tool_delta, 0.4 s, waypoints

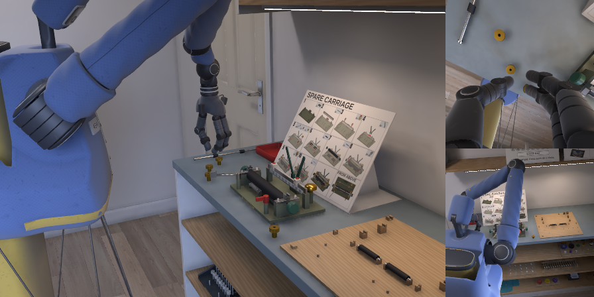R -58 493 1598, 0 100 1, 75 0 -66, 20, tips 0 -22 177, 15 20 178, -15 21 178. Base. Camera 597, -1 30 95, 100 5 0

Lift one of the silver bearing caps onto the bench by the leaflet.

R488619496500500539493t500505499i500495499m500497499 B500500500
